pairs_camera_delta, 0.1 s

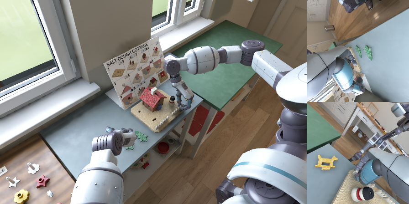R 168 20 1174, -14 73 67, 78 50 -38, 3, tips 23 47 152, 30 71 153, 6 70 151. L -163 135 941, -41 -30 86, -84 -24 -48, 33, tips 24 -21 137, 24 -95 139, 9 -55 93. Base. Camera 926, 6 -66 -75

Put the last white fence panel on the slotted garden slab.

R: position x=-1 y=+0 z=+0 rotation rx=+0.0 ry=-0.1 rz=+0.1 grip=+1 thumb thumb_x=+0 thumb_y=-1 thumb_z=+0 index index_x=+0 index_y=+1 index_z=+0 middle middle_x=+0 middle_y=+1 middle_z=+0 | L: position x=+0 y=+0 z=+0 grip=+1 thumb thumb_x=+0 thumb_y=+0 thumb_z=+0 index index_x=+0 index_y=-1 index_z=+0 middle middle_x=+0 middle_y=+0 middle_z=+0 | base forward=+0 left=+0 turn_left=+0.0
